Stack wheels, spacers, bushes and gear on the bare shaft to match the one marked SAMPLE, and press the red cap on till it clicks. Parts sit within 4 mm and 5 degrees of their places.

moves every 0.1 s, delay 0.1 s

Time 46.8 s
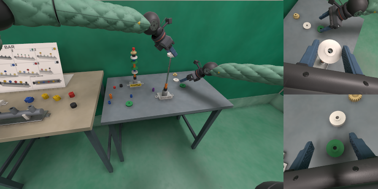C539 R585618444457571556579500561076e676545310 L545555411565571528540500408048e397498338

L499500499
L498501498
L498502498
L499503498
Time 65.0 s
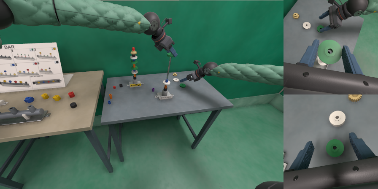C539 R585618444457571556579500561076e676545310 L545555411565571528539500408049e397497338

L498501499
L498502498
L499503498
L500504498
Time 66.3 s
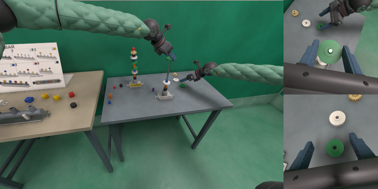C539 R585618444457571556579500561076e676545310 L545564411565571528539500408049e398501340

L499551499e510525514
L499548499e511523513
L499540498e510523512
L500532497e509521510
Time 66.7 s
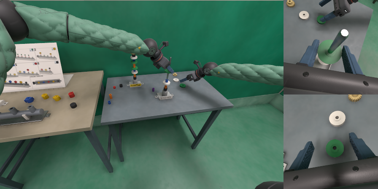C539 R585619444457571556579500561076e676545310 L545586411565571528539500408049e400508343

L499521498e508516508
L499512499500500500512
L499504499
hold
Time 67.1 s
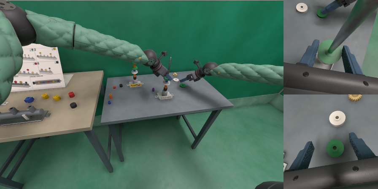C539 R585618444457571556579500561076e676545310 L545595411565571528539500408049e402510344

hold
hold
hold
L492495496
L482492493
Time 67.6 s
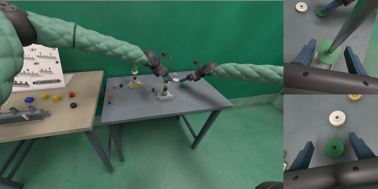C539 R585619444457571556579500561076e676545310 L544595411565571527539500408061e400510344

L467491491
L455492489500500500497
L446497491
L444502492500500500494e454519485
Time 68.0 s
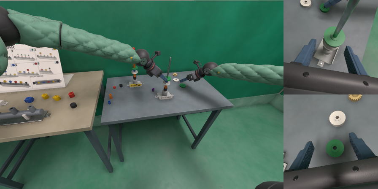C539 R585618444457571556579500561076e676545310 L529592407565571528540500408061e384510337

L445508494e455522484
L448510496500501500496e459526485
L447512497e460529484
L448513497500499500497e462526482
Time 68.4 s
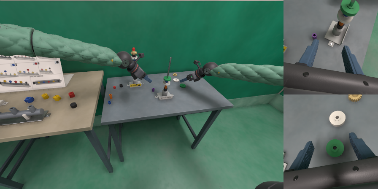C539 R586619444457571556579500561076e676545310 L506596406565570528539500408051e364517328

L455512498500493500500e475507484
L464511499500487501500e492484488
L472508500500484501500e503472492
L476507499500482500497e499489494
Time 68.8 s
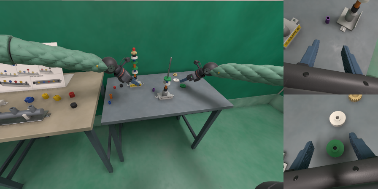C539 R586618444457571556579500561076e677545310 L489601406561571536551500414048e358511321

L477507500500481500500e490509496
L476508500500481500500
L476507500500480500500
L478506500500480500500e490527500
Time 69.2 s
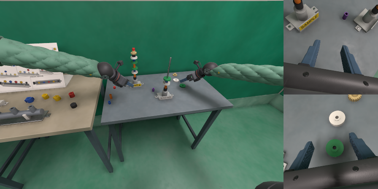C539 R586619444457571556579500561076e676545311 L478605406549571551572500431045e350518317

L481505500500481500500
L481505500500481500500
L480507499500481500500
L479507500501481500500e500516504
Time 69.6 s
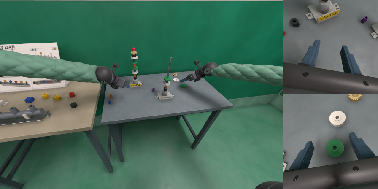C539 R586619444457571556579500561076e676545310 L470608406532571563589500454045e346527316

L479507500501480500500
L480507500500481500500
L480507500500481500500
L479507500500481501500e507510509
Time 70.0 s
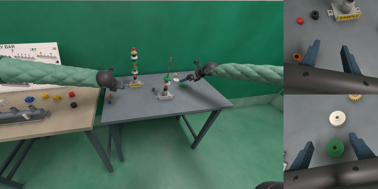C539 R586618444457571556579500561076e677545310 L461611407514571569598499481045e346532317

L479507499500481501500e508505509
L478507499500480500500e508507509
L477509499500481500500e507509508
L477508499500482500500
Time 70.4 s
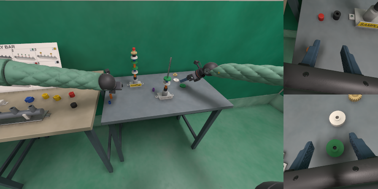C539 R586619444457571556579500561076e676545310 L452615407493571570599500510045e347535319

L478509498500483500500
L482507498500486500500
L486505498500490501500
L491502499500494501500
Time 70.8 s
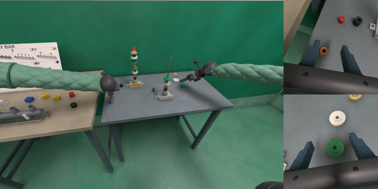C539 R586618444457571556579500561076e677545310 L444619407477571567595500532045e348538320

L495501499
L498500499500499500500
hold
hold
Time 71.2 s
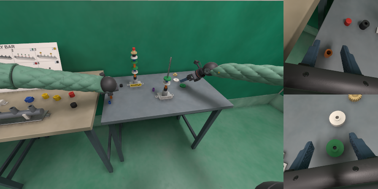C539 R586618444457571556579500561076e677545310 L442620407474571566593500536045e348538320

L500506499500500500496
L500515499500500500491e506509507
L499521499e506512507
L499521500e506514507
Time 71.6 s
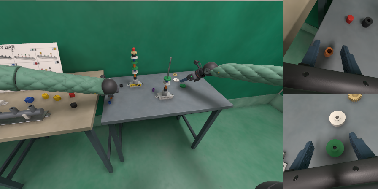C539 R586618444457571556579500561076e676545310 L442626407474571566593500536045e349541322

L499517499
L500510499
hold
hold
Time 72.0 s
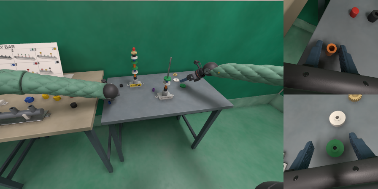C539 R586618444457571556579500561076e677545310 L442631407474571566593500536036e349544323

L499499499500500500471
hold
hold
hold
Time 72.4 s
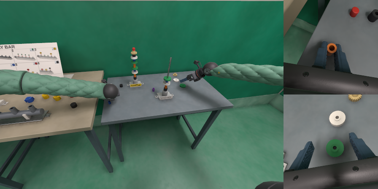C539 R586618444457571556579500561076e676545310 L442631407474571566593500536015e349544323

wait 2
L503492499
L507483499
L516470500500501500500e511486508
L525461500501503500500e516480511
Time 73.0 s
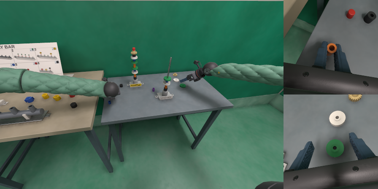C539 R586618444457571556579500561076e677545310 L446624407475571566593500536015e351541324

L532457500500509500500e515477509
L535457501500515500500e510479505
L535461501500518499500e507481502
L533465501500519499500e508483502
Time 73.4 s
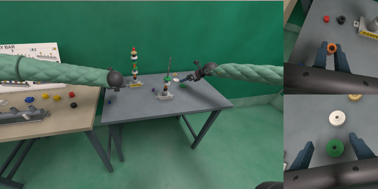C539 R586619444457571556579500561076e676545310 L460608408487571569598500518015e355531325

L533466501500519500500e505483501
L532467501500519500500e507486502
L532469500500519499500e507488502
L531470500500519499500e507489502
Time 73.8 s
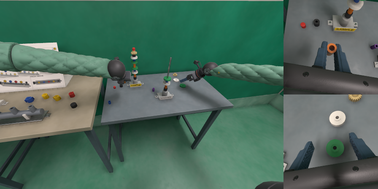C539 R586619444457571556579500561076e676545310 L474594408507571570599500490015e357523325

L530472500500519499500e509489503
L530473500500519499500e510490504
L530473500501519500500e511490505
L531474500501519500500e512490506
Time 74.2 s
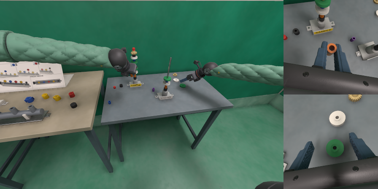C539 R586619444457571556579500561076e676545310 L488583409526571565593500462015e359516325

L531475500500519499500e514491507
L531474500500518499500e515491507
L532473500500519500500
L534474499500519500500
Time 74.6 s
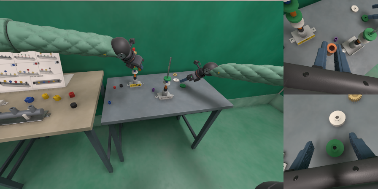C539 R586618444457571556579500561076e676545310 L502572410543571556579500438015e365511327

L534474499500518499500
L536475499500519499500
L538475500500519500500e525508519
L541474500500519500500e529512522
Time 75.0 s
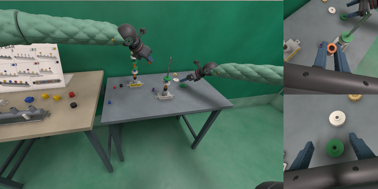C539 R586618444457571556579500561076e676545310 L518562410557571541559500419015e373511332

L544475500500518499500e534517525
L546479500500516499500
L543485500501510500500
L536491500
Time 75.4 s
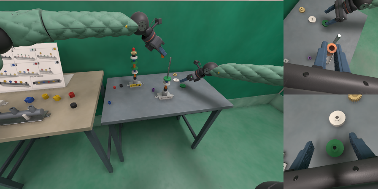C539 R586619444457571556579500561076e676545310 L537554411565571527539500408015e387515340

L523496499
L514500498
hold
L500500499500500499500
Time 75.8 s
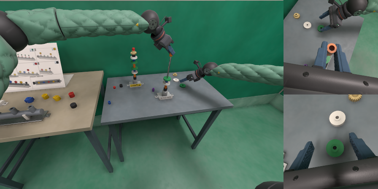C539 R585619444457571556579500561076e676545310 L544554411565571528539500408015e393514343

hold
hold
hold
L500499498
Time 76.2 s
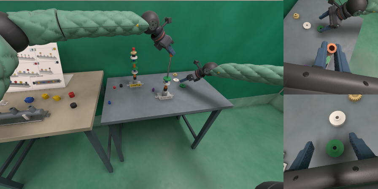C539 R585619444457571556579500561076e676545310 L544554411565571528539500408015e393514343

L500500498
L499502499
L499504499
L499504499
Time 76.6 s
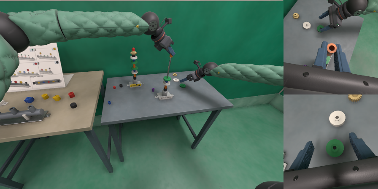C539 R585619444457571556579500561076e676545310 L544556411565571528539500408015e393515343

L499503498
L499502498
hold
hold
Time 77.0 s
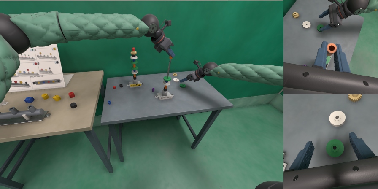C539 R585619444457571556579500561076e676545310 L544557411565571528539500408015e393516343

hold
L499506499
L499516499
L499530499e506517507
L499541499
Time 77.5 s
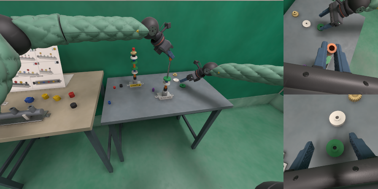C539 R585619444457571556579500561076e676545310 L544563411565571528539500408015e393518344

L499545499
L499544498
L499537498
L499529498
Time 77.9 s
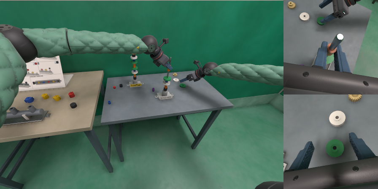C539 R585619444457571556579500561076e676545310 L544582411565571527539500408015e393527346

L500519498
L500510498500500500513
L499504499
hold
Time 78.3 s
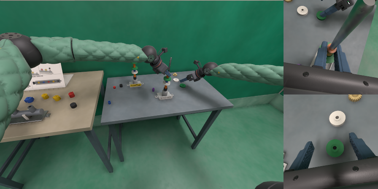C539 R585619444457571556579500561076e676545310 L544590411565571527539500408015e393530347

hold
hold
hold
L492497495e497501499
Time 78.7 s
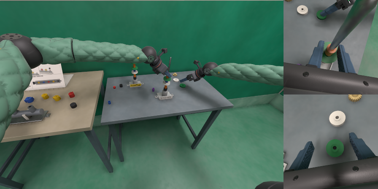C539 R585619444457571556579500561076e676545310 L544590411565571527539500408028e393530347

L482495491
L468491487
L459488483500500500503
L453483482
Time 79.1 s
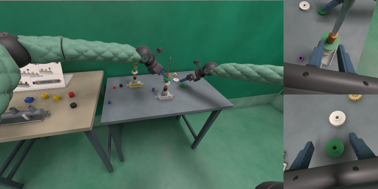C539 R585618444457571556579500561076e676545310 L532587406565571528539500408028e381528341

L451479481500500500514e459495477
L452476482
L454474484500500500512
L454472485
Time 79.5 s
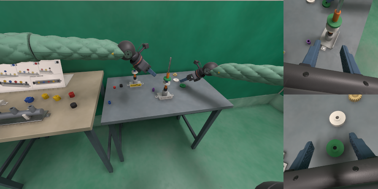C539 R586618444457571556579500561076e676545310 L512578399565570528540500408054e362524330

L454471486499500501511
L453470487e468499473
L454471487500501500511e469500472
L453472487e470502471
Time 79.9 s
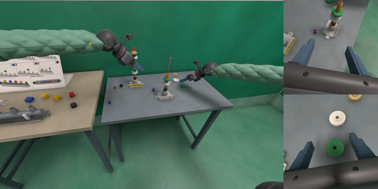C539 R586619444457571556579500561076e676545310 L493566394565571528540500408076e347523316

L452474487500500500503
L450477487
L449481487
L448486486e472511466
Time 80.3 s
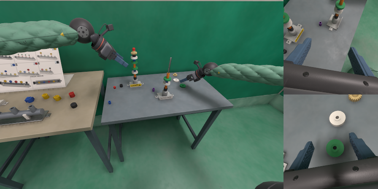C539 R586619444457571556579500561076e677545311 L472556389565571528540500408079e333525300

L448491486e474513466
L448496485e475515465
L450501485e477515465
L456505486e481515469
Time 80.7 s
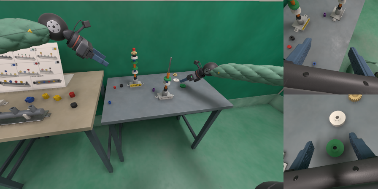C539 R586619444457571556579500561076e677545311 L450555383565571528540500408079e321530283

L464507489e487513477
L475506493
L485504495
hold
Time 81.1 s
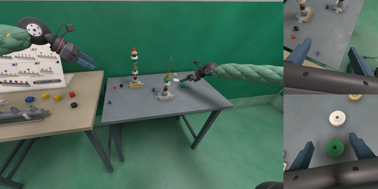C539 R586619444457571556579500561076e677545311 L439558380565571528540500408079e316534274

L497500498
hold
hold
R498507500500501500497
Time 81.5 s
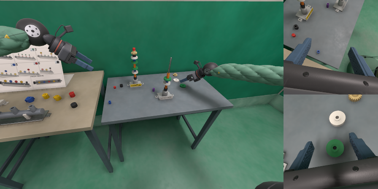C539 R586619444457571556579500561076e677545311 L438558379565571528540500408079e316534273

R498518502500501500492
R498525502500500500500
R499527501e491503515
R500521500
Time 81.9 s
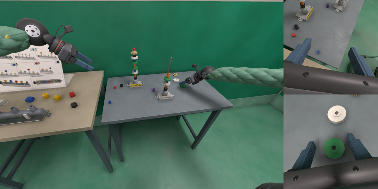C539 R586629445457571556579500561068e675547314 L438558379565571528540500408079e316534273

R500510499
R499504498
hold
R499498499
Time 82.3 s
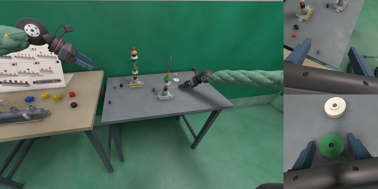C539 R586632445457571556579500561068e674547315 L438558379565571528540500408079e316534273

R499498499500500500468
hold
hold
hold
hold
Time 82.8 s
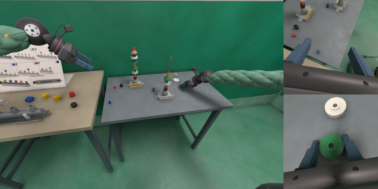C539 R586632445457571556579500561049e674547315 L438558379565571528540500408079e316534273

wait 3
R499490497
R497480495
R493467489500499500500
R489457483
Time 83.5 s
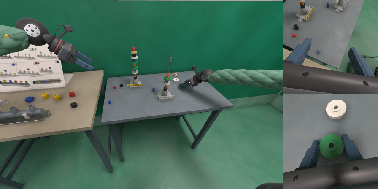C539 R585627444457571556579500561049e676546312 L438558379565571528540500408079e316534273

R487453479500497500500e505490490
R485451476500496500500
R484452474500495500500
R483455473500495500500
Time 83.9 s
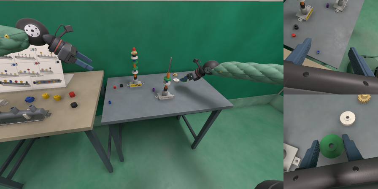C539 R580608435455570554577500564049e680544305 L438558379565571528540500408079e316534273

R482454473500494500500
R481455473499494500500
R480455472500494500500e501490496
R480456472500495500500
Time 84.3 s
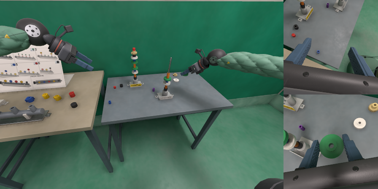C539 R572589424450571550571500570049e682542300 L438558379565571528540500408079e316534273

R479454471500495500500
R478456472500495500500
R476456473500495500500
R476459475499495500500
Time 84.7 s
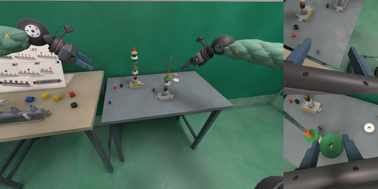C539 R563570412447571547566500575049e683539298 L438558379565571528540500408079e316534273

R477463479
R480469484500498500500e493483510
R485479491e493485510
R489486495e494491510
